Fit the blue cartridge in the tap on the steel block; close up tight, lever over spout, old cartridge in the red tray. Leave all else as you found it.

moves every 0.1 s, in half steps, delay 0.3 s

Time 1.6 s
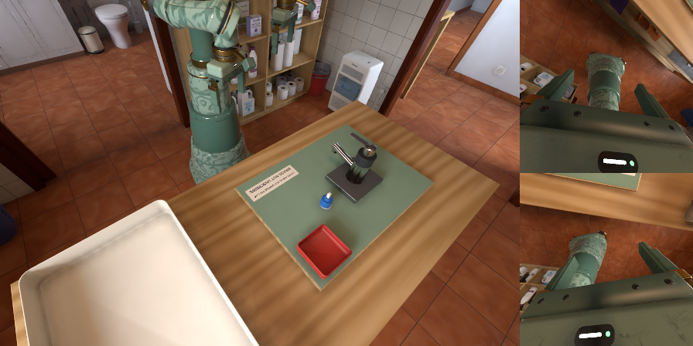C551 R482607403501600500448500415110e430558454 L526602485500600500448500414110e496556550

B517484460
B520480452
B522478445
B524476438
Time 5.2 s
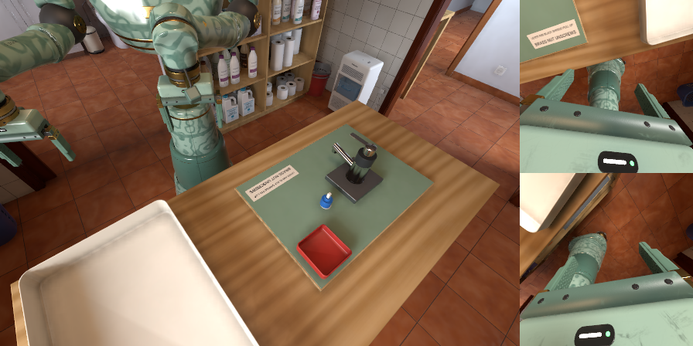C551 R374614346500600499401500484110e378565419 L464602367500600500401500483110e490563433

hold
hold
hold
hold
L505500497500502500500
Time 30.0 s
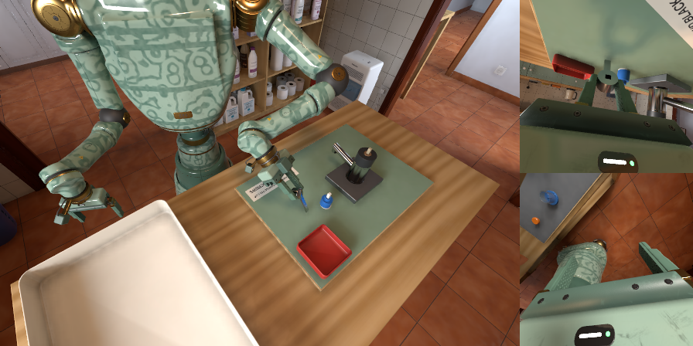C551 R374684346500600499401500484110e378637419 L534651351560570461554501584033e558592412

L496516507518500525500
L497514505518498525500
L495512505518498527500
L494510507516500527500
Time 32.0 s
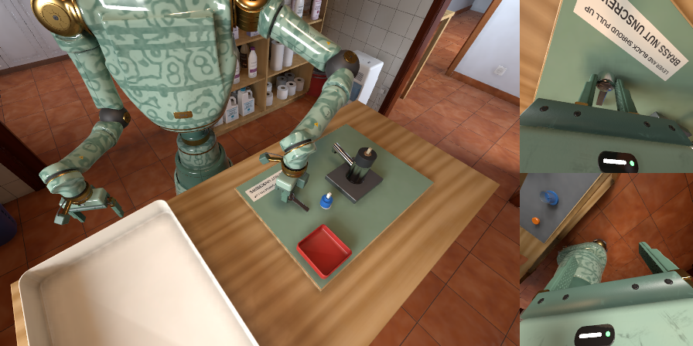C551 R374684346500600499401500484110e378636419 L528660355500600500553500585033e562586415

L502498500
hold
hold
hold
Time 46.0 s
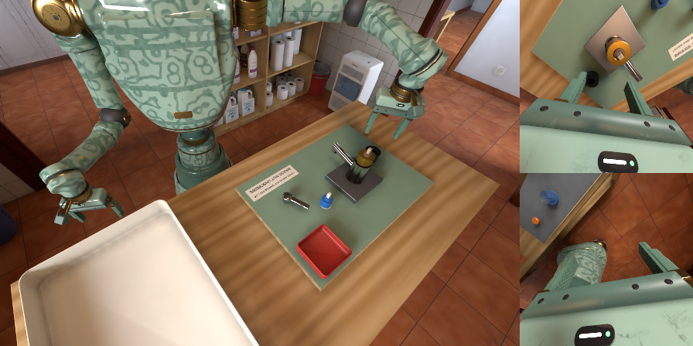C551 R374684346500600499401500484110e378636419 L592619381500600500406500535069e574560450

L495530495
hold
hold
hold
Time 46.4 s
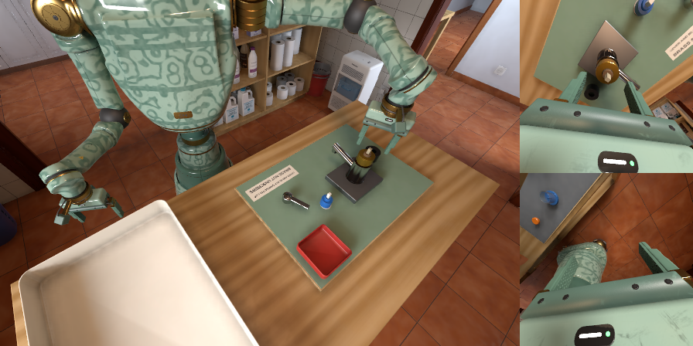C551 R374684346500600499401500484110e378636419 L588626375500600500411500546069e574562445

hold
L500522502
L498542501
L498544501
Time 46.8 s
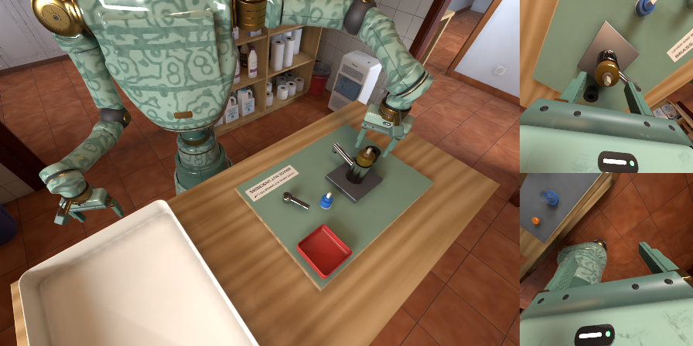C551 R374684346500600499401500484110e378636419 L588627375500600500411500546069e574562445

L498536501
L500520502
L500506500
hold
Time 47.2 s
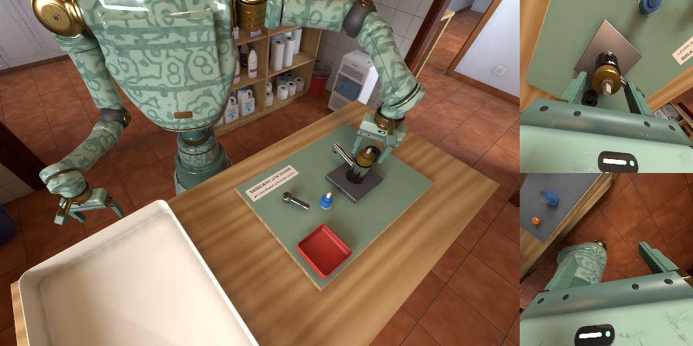C551 R374684346500600499401500484110e378636419 L587636375500600500411500546069e574564444

L500498500500500500460
L500498502500500500460
L500498502500500500460
L502498500500500500490
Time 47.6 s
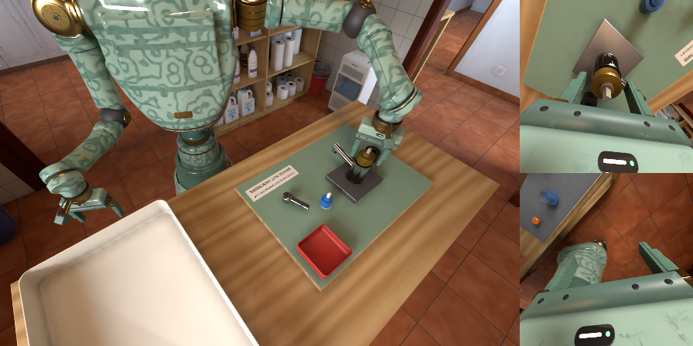C551 R374684346500600499401500484110e378636419 L587637375500600500411500546052e574564444

L502498500500494500490
L502498500500458500490
L502498500500420500500
L502498500500404500500e501494496
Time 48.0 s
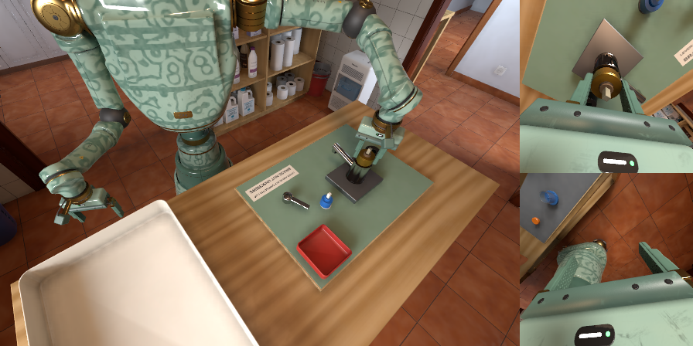C551 R374684346500600499401500484110e378636419 L587637375500600500410500544048e574564444

L502500500500400498500
L502500500500398498500
L502500500500400498500
L502500500500402498500
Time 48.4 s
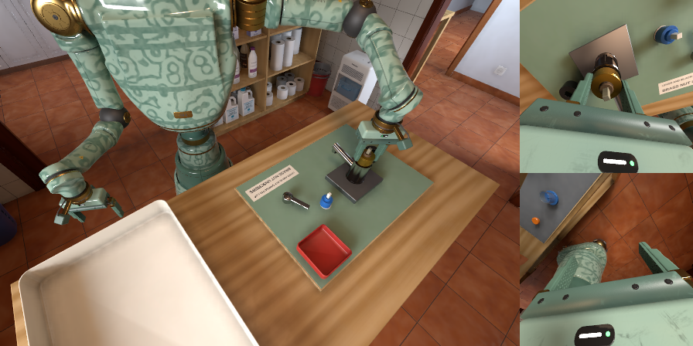C551 R374684346500600499401500484110e378636419 L587637375500600500401500488048e574564444

L502500500502402499500
L500500500502400499500
L500500500502400499500
L500500500502400499500
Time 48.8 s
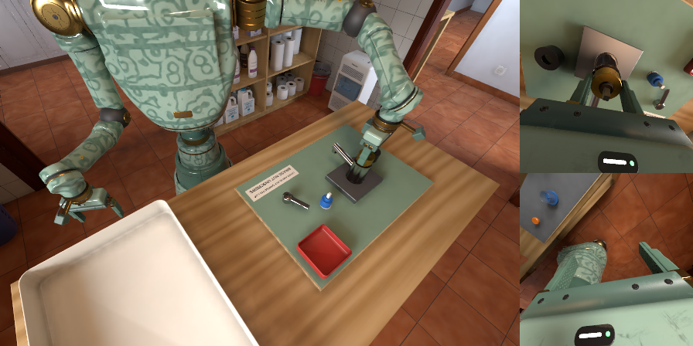C551 R374684346500600499401500484110e378636419 L587637375499600500444499417048e574563444

L500500500502400499500
L500500500502402499500
L500500498502408499510
L500500498502444499509
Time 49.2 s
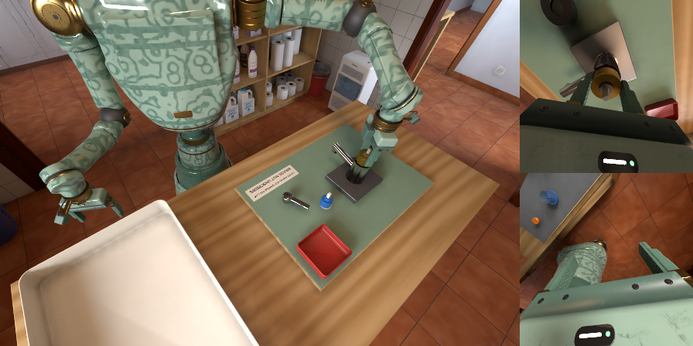C551 R374684346500600499401500484110e378636419 L588637376500600499518499402048e574563444

L500500498502482499500
hold
L500498502500508500500
L500498502500544502500
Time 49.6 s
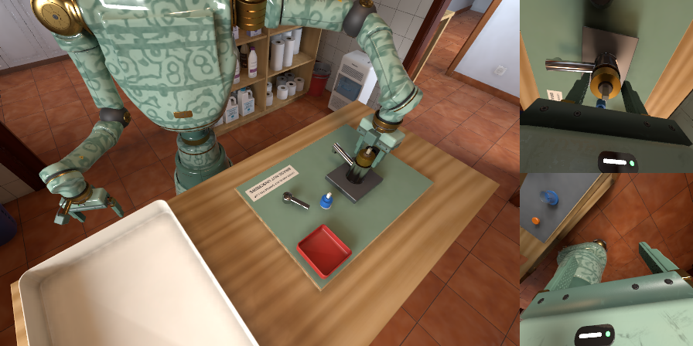C551 R374684346500600499401500484110e378636419 L588637375500600500558500418057e574563444

L500500500500584502500
L500500500500600500500e502492499
L498500500500604500500
L498496500500604500500
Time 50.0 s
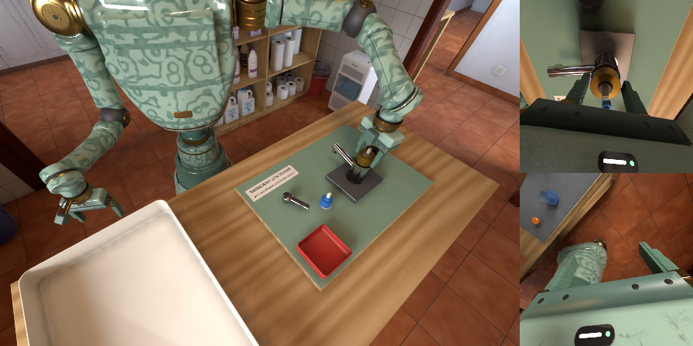C551 R374684346500600499401500484110e378636419 L588637375500600500538500407057e574563444

L500500502500602500500
L501500502500604500500
L500498502500604500500
L498498501500604500500
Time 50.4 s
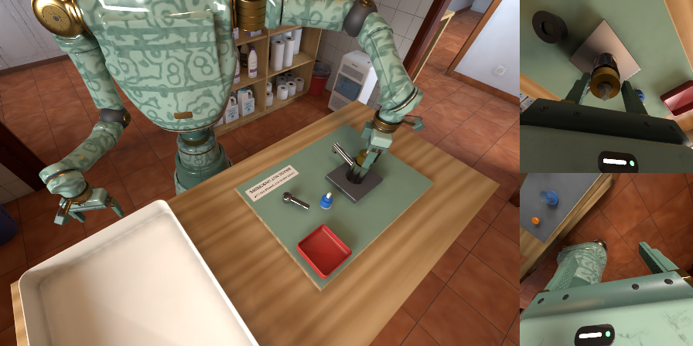C551 R374684346500600499401500484110e378637419 L587637375500600500460500408057e574563443

L498498500500602500500
L500500500502602500500
L500500500500604502500
L500500500500604502500
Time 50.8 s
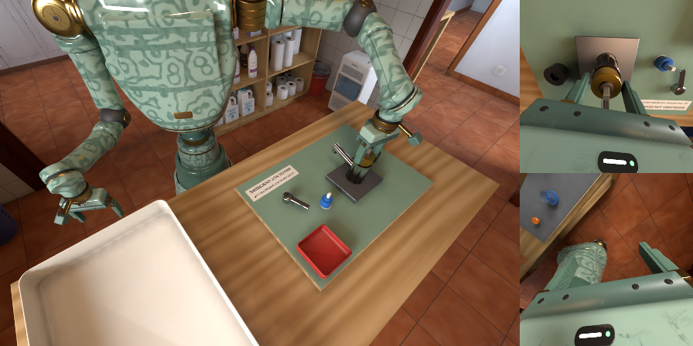C551 R374684346500600499401500484110e378637419 L587637375500600500404500473057e574563444

L500498500500604500500
L498498501500602500500
L498498501500604500500
L500500502500604500500
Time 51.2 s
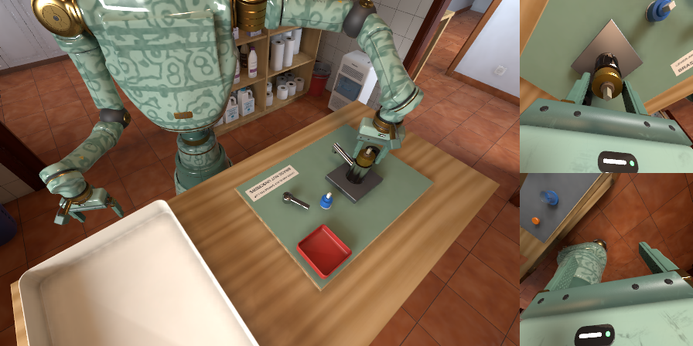C551 R374684346500600499401500484110e378637419 L588637375500600500409500542057e574564444

L500500500500602500500
L500500500500602500500
L500498500500604502500e500494500
L500498500500604502500
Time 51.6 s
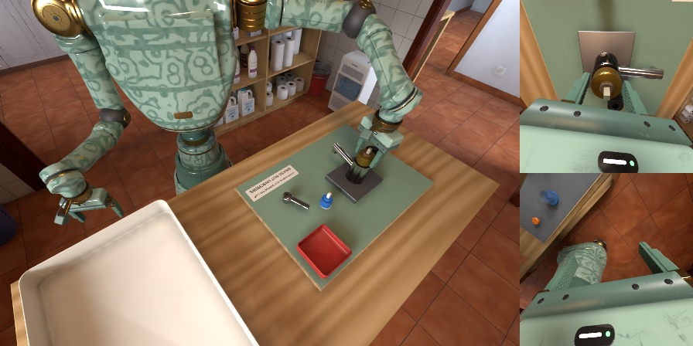C551 R374684346500600499401500484110e378637419 L587637375500600500466500594057e574564444

L500498500498596500500
L500500502500558500500
L500500502500520500500
L500500500
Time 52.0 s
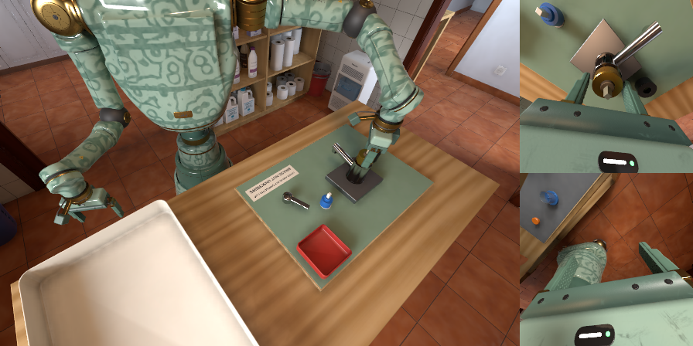C551 R374684346500600499401500484110e378636419 L587637375500600500550500586057e574564444

L500498500500500500460
L500498500500498500460
L500500502500498500460
L498500500500500500490
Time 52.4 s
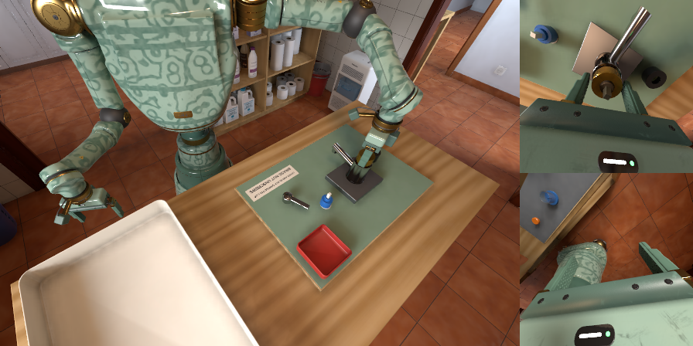C551 R374684346500600499401500484110e378636419 L587637375500600500558500581057e574564444

L498500500500494500490
L498500500500456500490
L498500500500416500500
L498500500500400500500
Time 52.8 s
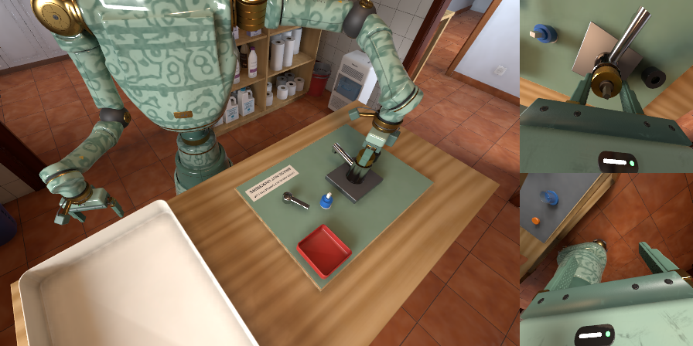C551 R374684346500600499401500484110e378636419 L587637375500600500556500583049e574564444

L498500500500396500500
L498500500500394498500
L498500500500394498500
L499500498500396500500
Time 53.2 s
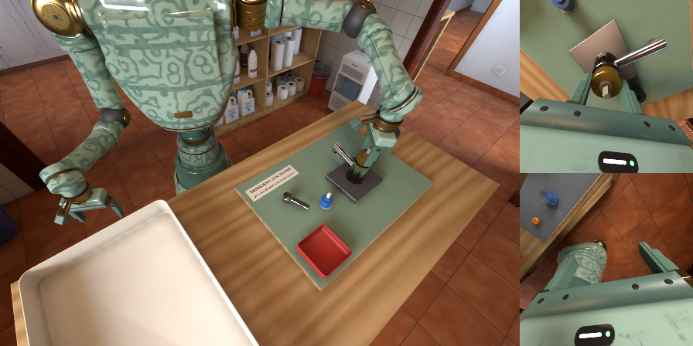C551 R374684346500600499401500484110e378636419 L588637376500600500489500599049e574564444

L499500498500396500500
L499500498500394500500
L499500498500394498500
L501500496500396498500
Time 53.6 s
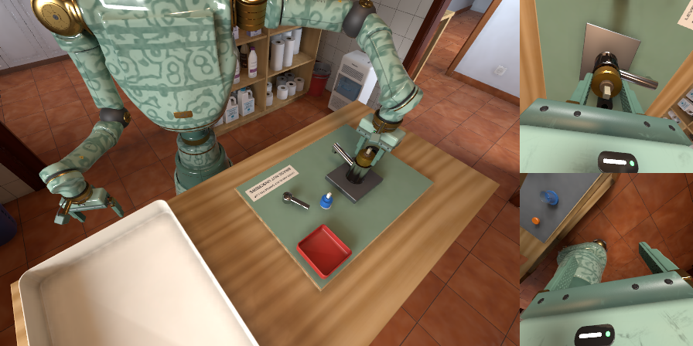C551 R374684347500600499401500484110e378636419 L587637376500600500428500570049e574564444

L501500496500396500500
L501500496500394498500e501492496
L503500497500394498500
L503500497500396498500
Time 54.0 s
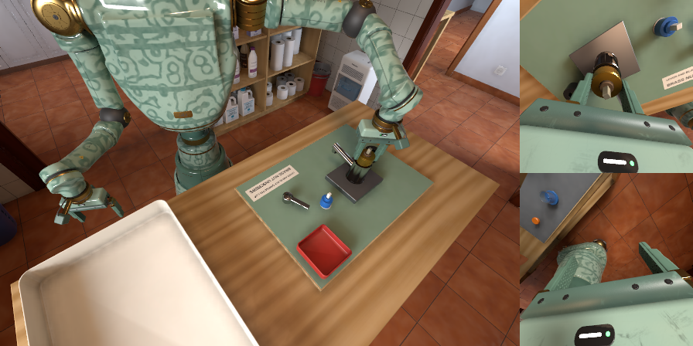C551 R374684347500600499401500484110e378636419 L587636376500600500401500487049e574564444

L503500497500396498500
L503500497500394498500
L503500497501394496500
L505500497501396496500
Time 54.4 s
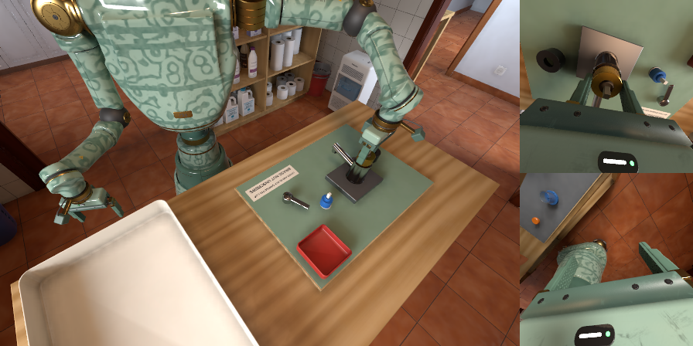C551 R374684347500600499401500484110e378636419 L587636376499600500432500427049e574563444

L504500499500396498500
L504500499500394498500
L504500499502402499510
L504500499502438499509
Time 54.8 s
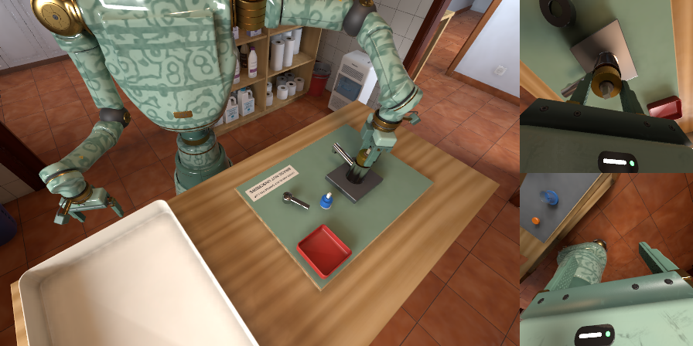C551 R374684346500600499401500484110e378636419 L587636375499600499514500401049e574563444

hold
hold
hold
hold
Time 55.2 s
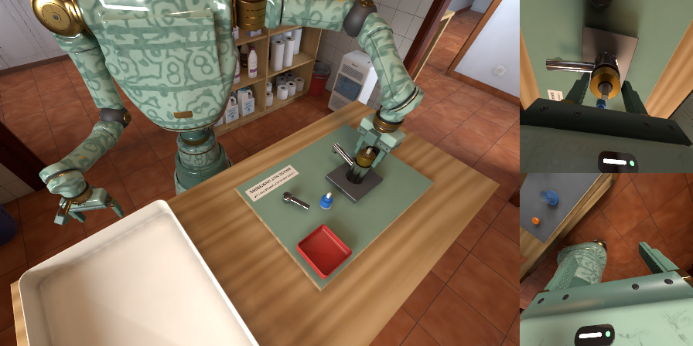C551 R374684346500600499401500484110e378636419 L588637375500600500558500418058e574563444

hold
L498500500500544500500
L498500500500588500500
L500500500500602500500
L500498500500602502500
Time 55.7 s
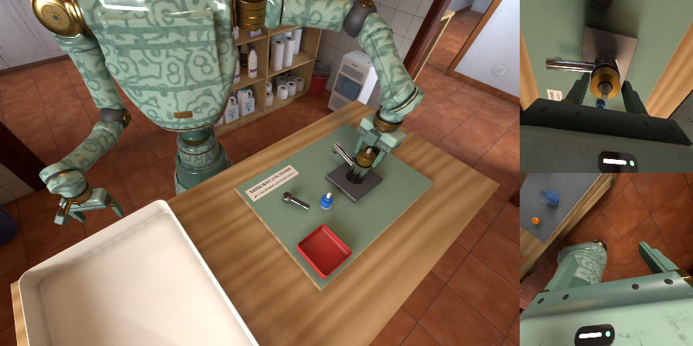C551 R374684346500600499401500484110e378636419 L588637375500600500554500416058e574563443

L500498502500604502500
L500498500500604500500
L500500500500604500500e501496496
L498500500500604502500
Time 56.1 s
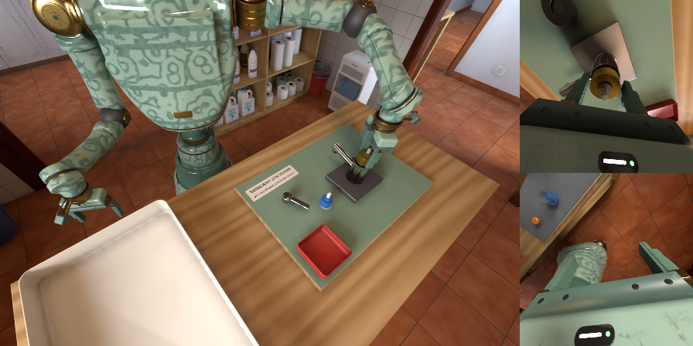C551 R374684346500600499401500484110e378636419 L587637375500600500479500402058e574564444

L500498500500602502500
L499500504500602500500
L500498502500604500500
L500498502500604500500
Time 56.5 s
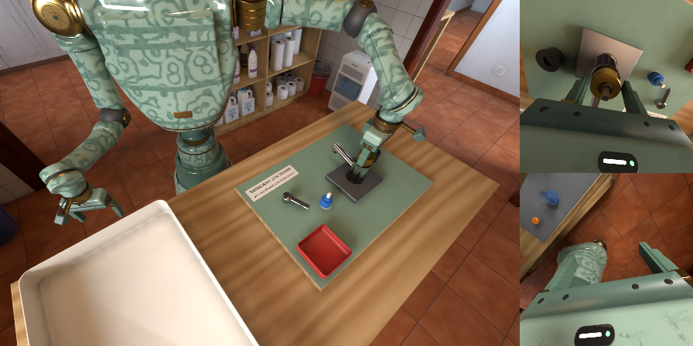C551 R374684346500600499401500484110e378636419 L587637375500600500416500446058e574563443

L498498500500604500500
L500500502500604500500
L500500502500604502500
L500498500500602502500
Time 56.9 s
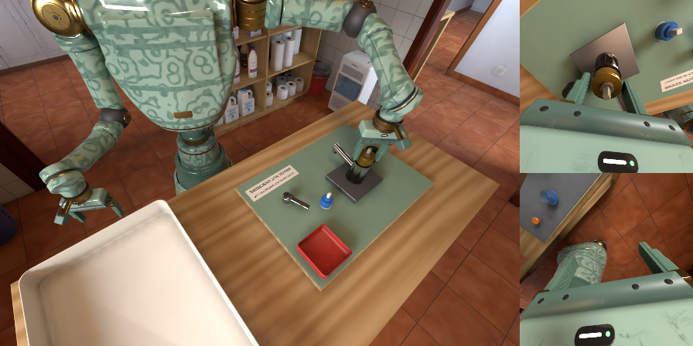C551 R374684346500600499401500484110e378636419 L587636375500600500403500523058e574564444

L500498500500602500500
L500500500500604500500
L500500500500604500500
L500500502498602500500e502494500
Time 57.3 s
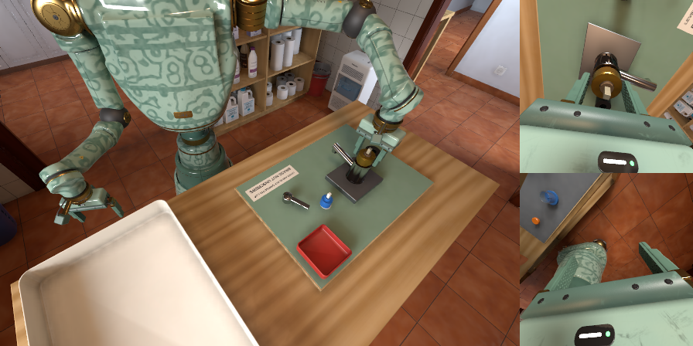C551 R374684346500600499401500484110e378636419 L587636375500600500448500585058e574564444

L500498502498604501500
L500498500500596502500
L500500500500558500500
L498500500500520500500
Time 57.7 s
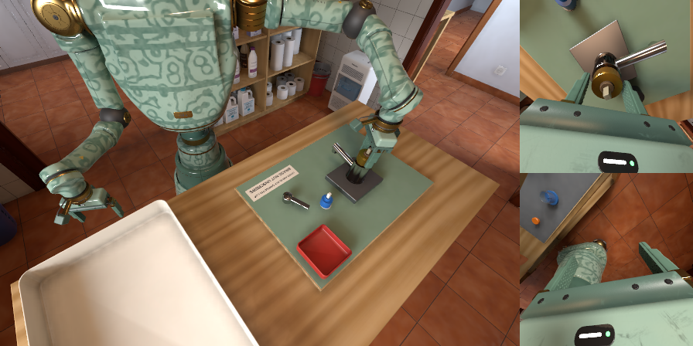C551 R374684346500600499401500484110e378636419 L587636375500600500525500597058e574564444

hold
L500498502500500500460
L500498500500500500460
L500500500500500500460
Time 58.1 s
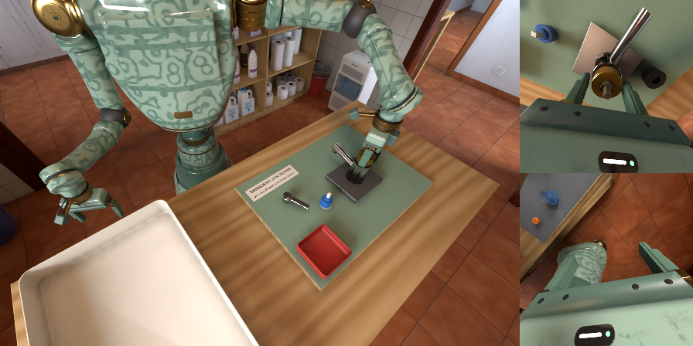C551 R374684346500600499401500484110e378636419 L587636375500600500558500582058e574564444

L500500500500498500490
L500500500500492500490
L500500500500456500490
L500500500500416500500
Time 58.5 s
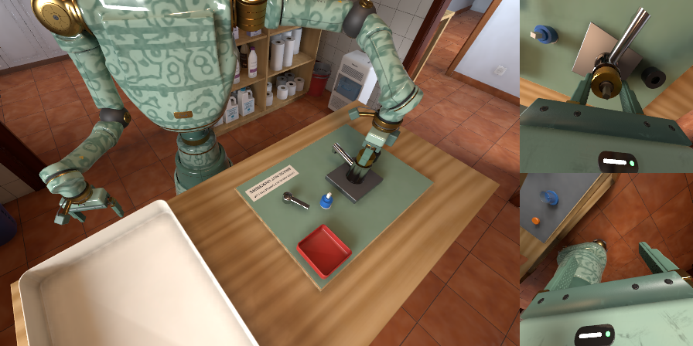C551 R374684346500600499401500484110e378636419 L587636376500600500558500582048e574564444

L500498500500400498500
L500498500500396498500
L500498500500396498500
L500498500500396498500
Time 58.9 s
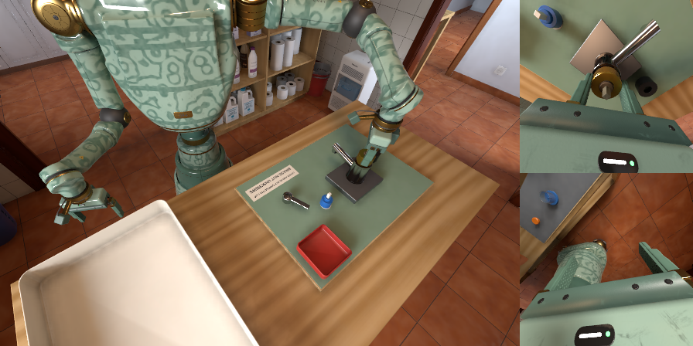C551 R374684346500600499401500484110e378636419 L587636376500600500518500598048e574564444

L500498500502398499500
L500498500502398499500
L500500500502396499500
L500500498502396499500
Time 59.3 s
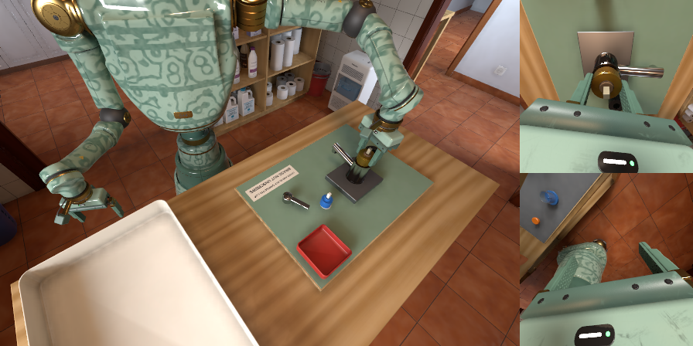C551 R374684346500600499401500484110e378636419 L587636376499600499451500587048e574564444

L500500498502396499500
L500500498502396499500e501492494
L500500498502396499500
L502500499502396500500
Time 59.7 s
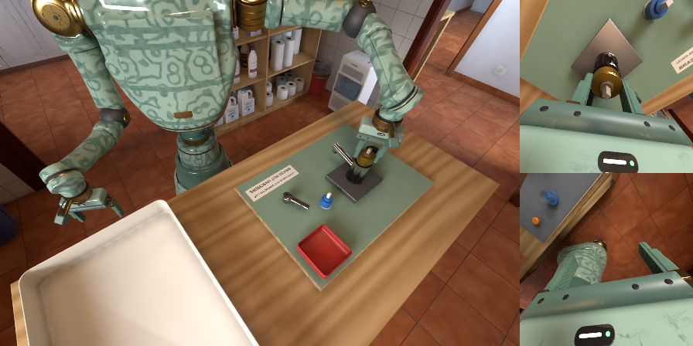C551 R374684346500600499401500484110e378636419 L587636376500600499403500526048e574564444

L502500500500398498500
L502500500500398498500
L502500500500396498500
L501500502502396499500
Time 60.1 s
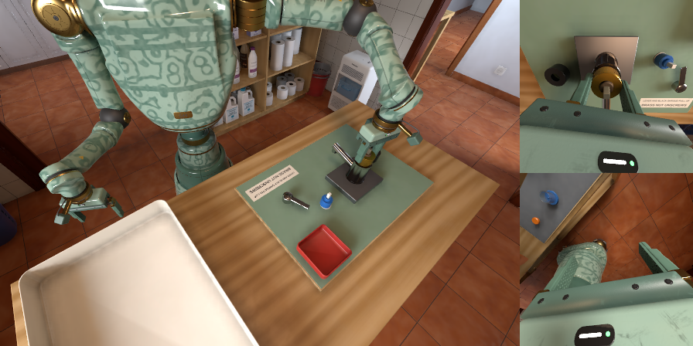C551 R374684347500600499401500484110e378637419 L587636376500600500419500441048e574563444

L503500503502396499500
L503500503502396499500
L503500505502396499500
L503500505502404499510
